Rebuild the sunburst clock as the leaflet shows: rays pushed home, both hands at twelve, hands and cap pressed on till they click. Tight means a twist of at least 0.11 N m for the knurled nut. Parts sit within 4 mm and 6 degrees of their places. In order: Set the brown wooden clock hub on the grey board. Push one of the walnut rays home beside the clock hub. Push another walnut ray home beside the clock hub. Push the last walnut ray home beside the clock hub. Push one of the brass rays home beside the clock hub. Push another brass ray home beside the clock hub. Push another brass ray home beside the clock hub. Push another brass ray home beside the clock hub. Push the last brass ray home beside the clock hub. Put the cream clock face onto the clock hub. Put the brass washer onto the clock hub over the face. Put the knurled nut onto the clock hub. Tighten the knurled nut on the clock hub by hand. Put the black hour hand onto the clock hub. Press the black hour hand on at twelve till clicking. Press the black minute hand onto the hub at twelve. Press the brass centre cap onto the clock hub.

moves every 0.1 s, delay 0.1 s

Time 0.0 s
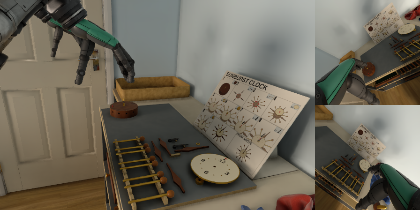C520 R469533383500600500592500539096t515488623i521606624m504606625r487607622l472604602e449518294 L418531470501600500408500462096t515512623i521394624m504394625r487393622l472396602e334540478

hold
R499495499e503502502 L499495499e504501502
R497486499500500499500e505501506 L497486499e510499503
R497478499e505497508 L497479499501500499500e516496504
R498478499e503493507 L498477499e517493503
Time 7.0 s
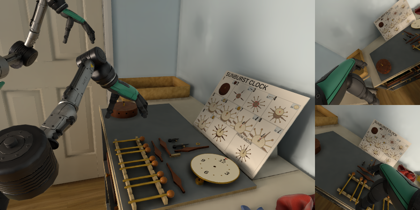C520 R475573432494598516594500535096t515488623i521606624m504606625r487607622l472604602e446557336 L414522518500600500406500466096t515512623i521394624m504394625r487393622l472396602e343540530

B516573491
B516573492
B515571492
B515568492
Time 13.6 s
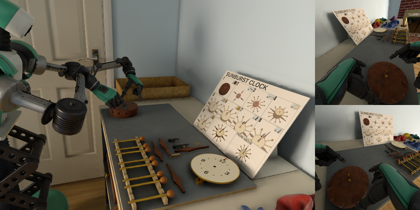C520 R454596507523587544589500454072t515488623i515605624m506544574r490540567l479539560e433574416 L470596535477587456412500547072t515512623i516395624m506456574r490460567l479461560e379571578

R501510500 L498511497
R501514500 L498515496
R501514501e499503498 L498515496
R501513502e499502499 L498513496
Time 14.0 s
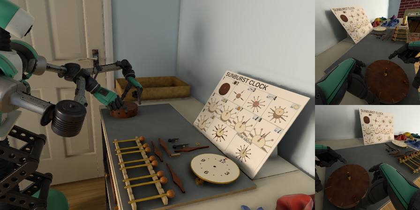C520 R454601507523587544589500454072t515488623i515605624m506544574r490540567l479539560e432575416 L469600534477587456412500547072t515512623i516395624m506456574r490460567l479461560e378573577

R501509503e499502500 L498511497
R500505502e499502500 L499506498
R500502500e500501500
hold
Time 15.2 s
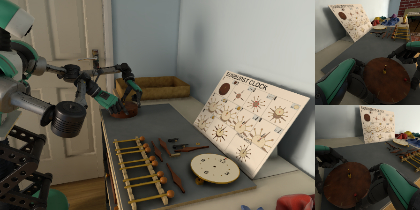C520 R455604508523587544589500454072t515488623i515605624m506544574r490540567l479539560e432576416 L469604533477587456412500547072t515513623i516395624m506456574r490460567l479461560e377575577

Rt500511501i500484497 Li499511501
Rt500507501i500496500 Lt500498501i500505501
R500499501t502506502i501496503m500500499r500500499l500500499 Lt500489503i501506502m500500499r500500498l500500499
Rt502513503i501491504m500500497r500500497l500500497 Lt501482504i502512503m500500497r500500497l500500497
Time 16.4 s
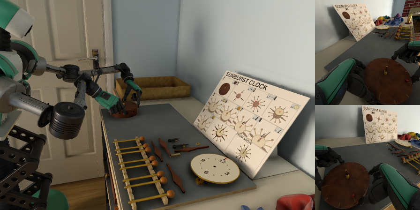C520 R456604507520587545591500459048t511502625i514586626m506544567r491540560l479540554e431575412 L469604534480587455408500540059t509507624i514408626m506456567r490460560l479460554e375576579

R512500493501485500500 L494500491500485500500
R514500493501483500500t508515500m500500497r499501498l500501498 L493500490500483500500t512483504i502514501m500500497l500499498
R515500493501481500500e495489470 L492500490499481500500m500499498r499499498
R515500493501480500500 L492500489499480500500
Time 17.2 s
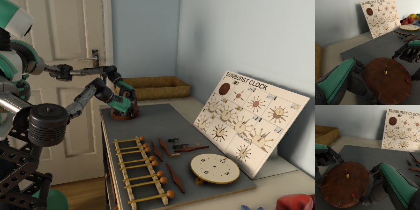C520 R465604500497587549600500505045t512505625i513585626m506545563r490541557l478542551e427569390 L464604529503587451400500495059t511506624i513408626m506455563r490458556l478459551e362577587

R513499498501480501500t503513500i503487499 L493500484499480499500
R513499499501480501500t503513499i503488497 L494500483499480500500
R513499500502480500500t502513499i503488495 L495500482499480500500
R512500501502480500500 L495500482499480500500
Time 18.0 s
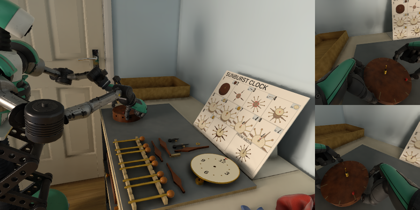C520 R477604495472587540583501556034t510514624i514580622m506545562r490543556l478542551e428565389 L460604520528587459417500444060t511506624i512408626m506455563r490457555l478458550e364582583

R507499504501479501500 L498499480499480499500e524508478
R505499505502480501500 L499499480499481499500
R503499505502482500500 L500499481500482499500
R501499506501484500500 L501498483500484499500t504484503i504515501
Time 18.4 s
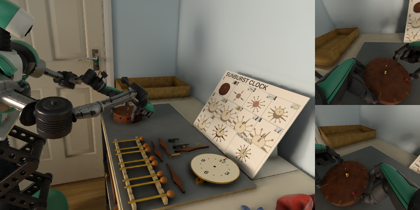C520 R482604495461587531563500578033t510515624i514581621m506545562r490543556l478542551e431566398 L458604514539587469438500422060t511507624i512408626m506455563r490457556l478458550e374587573

R500499506501486501500 L502498486500487499500
R498499506501489501500 L502499488499490499500
R497499505501491501500 L503500490499492499500
R496499504500493500500t505507500i502491498 L503500491500495499500
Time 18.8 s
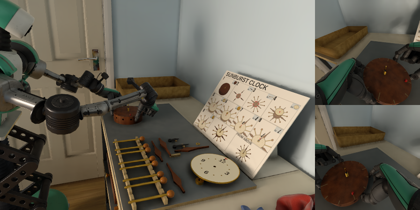C520 R484604495457587525551500586032t510515624i514579621m506545562r490543556l478542551e433567404 L458604510543587475450500413060t508506624i511408626m506455563r490457556l478458550e378588567

R495499504 L503499493500497499500
R495499504501497501500
R494500504
hold
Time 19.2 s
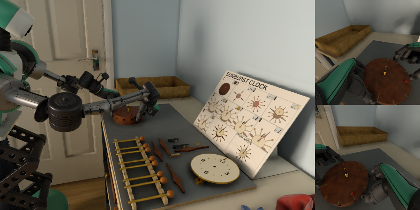C520 R485604495456587523546500589032t510515624i514578620m506545562r490543556l478542551e434566407 L458604509544587478455500411059t507506624i511408626m506455563r490457556l478458550e380589564

hold
R496499503t506504500i502495500m500500501r500500501l500500501 L501500498t504492502i502508501
R498499502t505492502i501507505m500499505r500498504l500500503 L499499499t499500500i500500501
R500498501t505478500i500518506m500499506r500498507l501498506 L498499500t500501500i500499500
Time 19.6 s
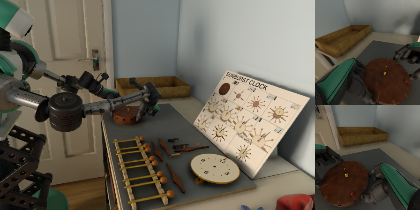C520 R485604495455587523546500589032t510515624i514578620m506545563r490543556l478542551e434566408 L457604509544587478455500411060t507506624i511407626m506455563r490457556l478458550e379589564

R502497499t505474498i501526502m500498508r500498508l501497507 L497497501t500502499i500499500
R502490498t504477496i501520499m500499508 L496490501t500503499i500499500
R502483498t501489498m500500506r500499503 L497482501t500503499i500498500
R502479499t500497499r500500502l500500502 L498479501t503504499i501491498m500501504r500502504l500502503e507491501
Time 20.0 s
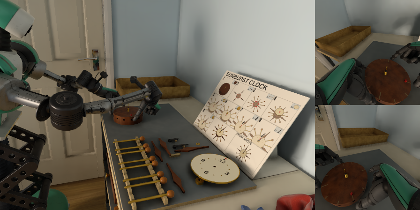C520 R486601495455586523545500589071t515488623i515604624m506543573r490540565l479539558e434566409 L456602509545586477455500411063t506508623i511405626m506455563r490457556l478458550e379589565

R502481499l500500501 L498481501t506503500i503491498m500502507l500501503e507491501
R501488500t500502501 L499488501t507503500m500502508r500502507l501502506
Lm500500506r500500504l501501503
R500499500 Lt503501500i501499500m500499505r500500503l501502503
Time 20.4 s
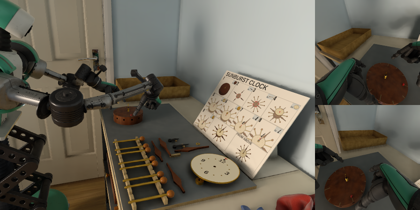C520 R486595495455586523545500589072t515488623i515606623m506544574r490540566l479539560e435563409 L456595509545586477455500411070t512512623i514396624m506457570r490459561l478460555e381586565

Li501499500r500500502l501501503
Lt501500500r500500502
L499500500r500500502l500500502
Lr500500502l500500501
Ll500500501
Lr500501501
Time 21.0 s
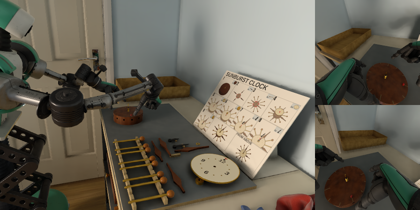C520 R487595495455586523545500589072t515488623i515606623m506544574r490540566l479539560e435563409 L456595509545586477455500411072t515512623i515394624m506456574r490459565l479461559e381586565

R500493500 L500493500
R499484500 L500483500
R496477499500505499500e499489487 L503476501500505500500
R490476496499513499500 L508476503500512501500
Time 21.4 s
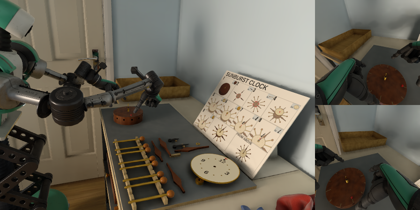C520 R486591495455586523545500589072t515488623i515606623m506544574r490540566l479539560e435562409 L456591509545586477455500411072t515512623i515394624m506456574r490460566l479461559e382585565

R486481494499522500500 L511482505500521500500
R484490493500529500500 L513490506500529500500
R482497494500532500500 L514496507500533500500
R480498494501533500500 L516499507500534500500e481493523
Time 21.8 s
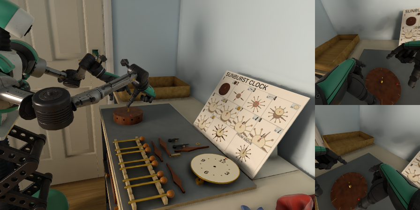C520 R481585493466587535572500570072t515488623i515606623m506544574r490540566l479539560e432558394 L460585511535587465429500430072t515512623i515395624m506456574r490460566l479461559e380581571

R479499494501533500500 L517500507499534500500
R478499494500533500500 L517500507499534500500
R478499495500533501500 L517500506499534500500
R479499495500534501500 L517500506499534500500
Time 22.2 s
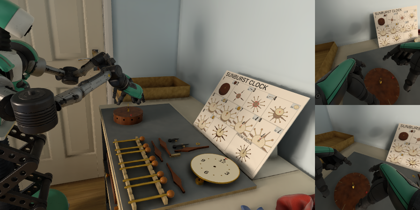C520 R472585491488587548597500525072t515488623i515606623m506544574r490540566l479539560e425555381 L467585513512587452403500476072t515512623i515395624m506456574r490460566l479461559e374578578

R480500495500534500500e505497507 L518499505499534500500
R480500496500534500500e510497517 L518500505499534500500
R482501496500533500500 L516502504499534500500
R484503497499533500500 L514503503499533499500
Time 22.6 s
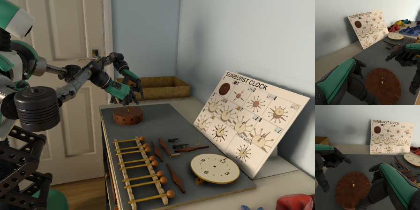C520 R466585489508586550599500483072t515488623i515606623m506544574r490540566l479539560e427554384 L473585514491587451402499517072t515512623i515395624m506456574r490460566l479461559e379575575

R486512498499526500500 L511511502500525499500
R488521498499516500500 L508522502500515499500
R492526498499507501500 L505527502500506500500
R496523499e500507503 L502523501
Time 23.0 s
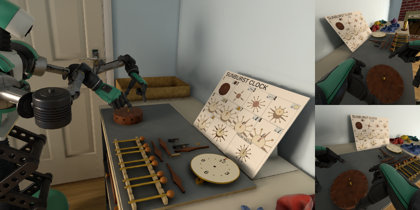C520 R461591488523586545589500454072t515488623i515606623m506544574r490540566l479539560e431558393 L477591516477586455411500546072t515512623i515395624m506456574r490460566l479461559e388573567

R499514500 L500514500
R500506500
hold
hold
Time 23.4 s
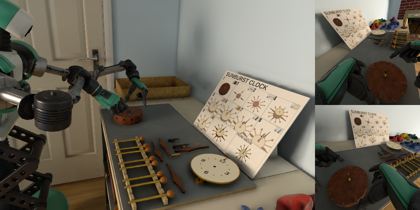C520 R461596488523586545589500454072t515488623i515606623m506544574r490540566l479539560e431560394 L477596516477586455411500546072t515512623i515395624m506456574r490460566l479461559e387575566

hold
L500500500
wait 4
R501505501 L500505499
R502510501 L500510498
R503515502 L500515497
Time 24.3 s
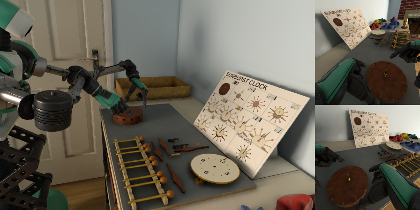C520 R461597488523587545589500454072t515488623i515606623m506544574r490540566l479539560e431560394 L477597516477587456411500546072t515512623i515395624m506456574r490460566l479461559e387575566

R502516503 L500515496
R502514503 L499513496
R501510502 L498509497
R500505501 L498505498
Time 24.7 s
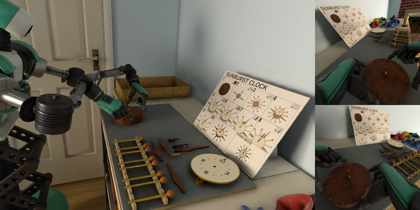C520 R462603489523587544589500454072t515488623i515606623m506544574r490540566l479539560e431563395 L477603514477586455411500546072t515512623i515395624m506456574r490460566l479461559e387578565

R499502501
L500500500
hold
Rt500501500i500495501 Lt500495501i500501500
Rt500506501i500487502 Lt500488502i500506502
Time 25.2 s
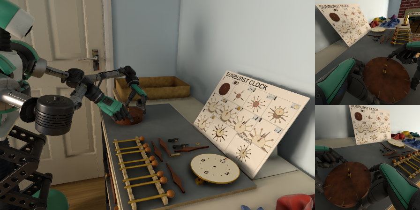C520 R462604490523587545589500453072t515488623i515606623m506544574r490540566l479539560e431564395 L477604514477586455411500546072t515512623i515395624m506456574r490460566l479461559e386579565

Rt500511501i500483497 Lt500485501i500511502
Rt500514501 Lt501497501i500515499
Rt500510500i500496501 Lt503496501i500507501
R500499501t501508502i501492505m500500499r500500499l500500499 Lt504491502i501506502m500500498r500500499l500499499
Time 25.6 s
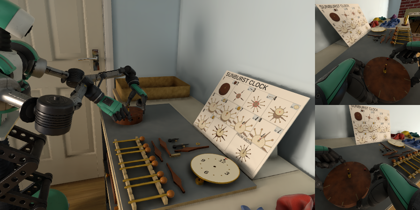C520 R462605489523587544588500453058t514495624i514594622m506544574r490540566l479539560e431563395 L477604514477587456411500546060t512505624i514402625m506456574r490460566l479461559e386579565

Rt502512503i502485505m500500497r500500497l501500497 Lt503487502i501502503m500500497r500500497l500500498
Rt503515502i503478502 Lt503490502i502503502m500500497l500500497
Rt503517502m500500497r500500497 Lt503493502m500500497r500500497l500500497
R501500502500498500500m500500497r500500497l501501497 L499500498500499500500i502505501r500499498
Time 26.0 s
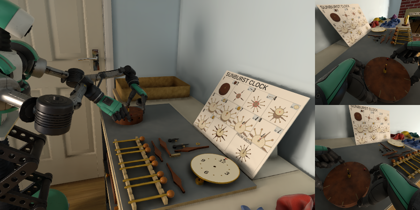C520 R462604489523587544588500453055t514498625i513593625m506544572r490540564l479539557e431563395 L477604514477587456411500546059t512503624i513402626m506456571r490460564l479461558e386579565

R502500502500496500500m500500497 L498500498500498500500m500500498l500499499
R503500502501494500500t506513501i502484500m500500497r500500497 L497501499500495500500
R505500502501492500500t507512501m500500497r500500497l500500498 L495501499500492500500t506492501
R507500501501489500500e495494487 L493501499500489500500
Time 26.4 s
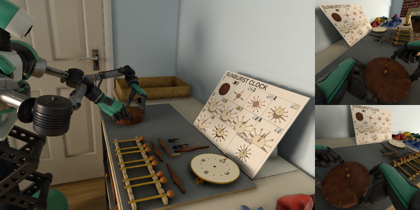C520 R463604488521587545590500457048t511503625i514588626m506544569r490540561l480540554e430563393 L476604515479587455410500543059t510504625i514403626m506456569r490459562l478460556e385579566

R508500501501486500500t507512501m500500497r500501497l500500498e494492484 L492501499499487500500
R510500501501484500500t507514500i502486500m500500497l500501498 L492501499499485500500t509493502i500506502m500500499r500500499l501500499
R511500501500482500500 L491501499499483500500e481505516
R512500501501481500500t506514500m500501498r499501499 L490501498500481500500t511492502
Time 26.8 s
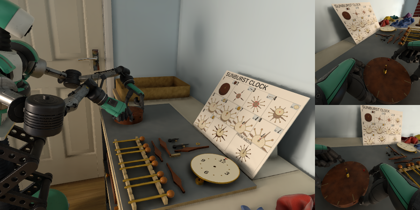C520 R465605488513587548596500473046t512503626i513585626m506544565r491541557l479540552e428560387 L474604516487587452404500527059t508503624i514402626m506456569r490459561l478460555e379582571

R512500502501481500500t506514500i503486499l500501499 L489501497500480500500
R512499502501480500500 L488501495499480500500t512490502i500508501m500500499r499499499l500499499
R512499503501480500500r500501499 L489501495499480500500t513489502i501509501m500500498r499499498
R511499505501480500500 L489501494499480500500t513487503i501510502l500499499
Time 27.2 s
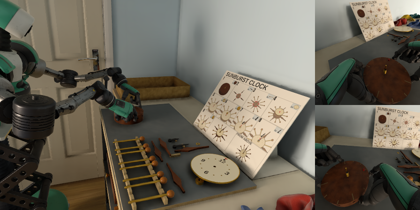C520 R470605487500587549600500499044t513506625i513584625m506545563r490542557l478541551e425559381 L471604517500587451400500501058t508503624i513403626m506456568r490459561l479460555e372583577

R510499506501480500500t502512499i503488497r500501499 L490501493499480500500t512486502m500500498l500500499
R510499507501480500500 L490501492499480500500i501510502r500500498l500500499
R510499508501479500500t502512499i503487495e504493505 L490501491500480499500
R509499509501479500500 L491501491500480499500
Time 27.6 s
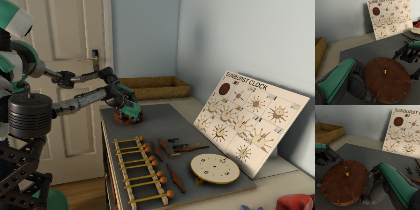C520 R475605488485587547596501529036t511512625i513582623m506545563r490543556l478542551e425556380 L467604517514587453404500471058t509503624i513404626m506456565r490458558l478459553e367587578

R508498509502480500500t505508500i503489496 L491500490499480500500
R507498510502480500500t505508500 L492500490499480500500
R506498510501480500500 L493500489500480499500t513485503m500499499r500499500
R505498511501479500500 L494500489500479499500
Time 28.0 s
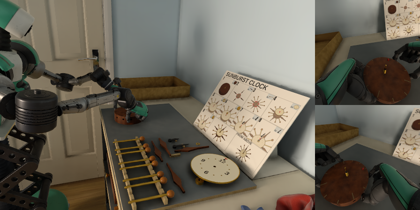C520 R479605489475587543586500550033t510515624i514580621m506545563r490543556l478542551e427556383 L464604515525587457414500450058t509503624i512404626m506456565r490458558l478459553e367589576

R505499512501479501500 L494500488500479499500e514507483
R504499513501480501500 L495500488499480499500
R502499513501481501500 L496500489500481499500
R500499512501482500500 L497500490500483499500
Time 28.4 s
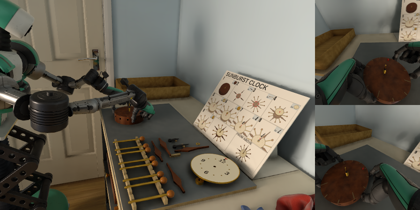C520 R483605492464587534570501572032t510516624i514581620m506545563r490543556l478542551e431560392 L461604512536587465430500428059t509504624i512404626m506455564r490458558l478459553e371592570

R499499511501484500500 L498500490500484499500t514485502r500500499l500500499
R498499510501487501500 L500500491500487499500
R497499508501489501500 L501500492500489499500t506486502i504511502
R496499507501491501500 L502500494500492499500
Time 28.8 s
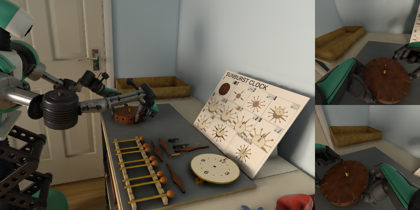C520 R485605495458587527554500584032t510516624i514581620m506545563r490543556l478542551e434562402 L459604510542587473446500416059t509503624i511404626m506455564r490458557l478459552e375594563

R495499506500494500500 L502500495500494499500
R495499505500496500500
Lt510484502i503514502
R494499503501498501500 Lt511483502i503515502m500500499l501499500
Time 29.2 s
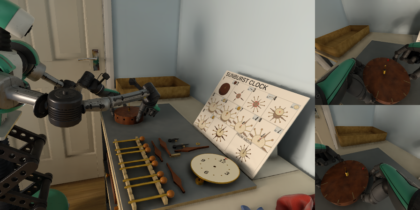C520 R486605496457587523548500588032t510516624i514580620m506545563r490543556l478542551e435562406 L458604509544587477453500412058t507503624i512403626m506455564r490458557l478459552e376595560

R494499503
Lt510485502i503514502r500499499l500499499
R496499503t505501501i502495501m500500501r500500501l500500501 L502499498t504493502i501506502
R498498501t504487502i501509506m500499505r500499504l501499505 L500499499t500501500i500499500m500500501r500501500l500501500
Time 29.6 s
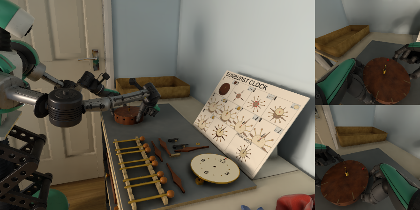C520 R486605496457587524548500588032t510516624i514580620m506545563r490543556l478542551e434562406 L458604509544587477453500412058t507502624i512403626m506455563r490457557l478458552e376595560

R500498500t505475499i501522504m500500506r500498509l501497506 L498499500r500501501
R502498499t504474497i501524501m500498508r500499506l500498505 L496499501t500502500i501499500
R503492498t502481496i501518497m500500507e502493502 L496493501t501502500i501498499
R503484498t501492498i501507498r500500502l500500502 L497485501t500504500i500495499
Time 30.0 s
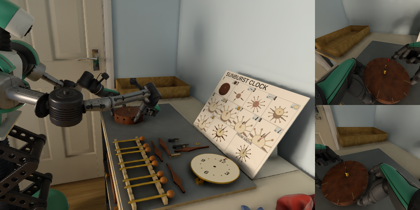C520 R486604495456586523546500589066t515492624i515602624m506543571r490541563l479539557e435562407 L457604510545586477453500411060t506504624i512403626m506455564r490458557l478459552e376595561

R503479498t500498500i500502500r500499503 L498479501t504506499i501493498m500501504r500500503l500501503
R502480499i500499501m500500501 L498480501t506506499i502492498m500500506r500501504e509492501
R501486500l500500502 L499486500t507504500i503494499m500500506l501502504e507493501
R500494500 L499494500m500500505r500503504l501501504
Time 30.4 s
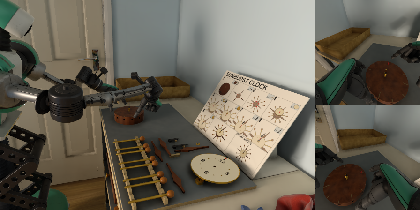C520 R487597495456587523546500589073t515487623i515607623m506544574r490540566l479539558e435559407 L457597510545586477453500411068t510510623i513398625m506456568r490458560l478460554e378593561

Lt503501500m500501504r500502503l501500504
Li501499500m500501503r500501503
Ll500500502
Lr500499502
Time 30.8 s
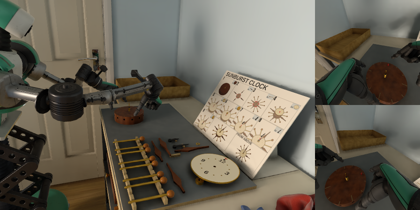C520 R487596495456587523546500589072t515488623i515606624m506544574r490540566l478539560e435558407 L456596510545586477453500411071t515512623i515395624m506457574r490461564l479461558e379592561

hold
R500495500t500507501i500496501 L500496500
R500486500t500512502i500490502 L500490500
R502478497499497498500t500515501i500489501 L500483500
R507474492498491494500i500487497 L499477500
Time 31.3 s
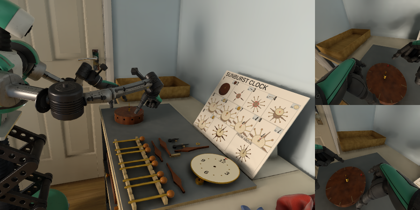C520 R487591494456587522545500589058t515497624i515596626m506544574r490540566l478539560e436556408 L457592510545586477454500411071t515512623i515395624m506457574r490460566l478461559e380591561

R512477487497484490500i500489492 L499476500
R516486482496478486500i500488485 L500480500e509490498
R519495479496474483500i501489485 L500488500e507491500
R520497477498472481500t500503494i501490490 L500494500
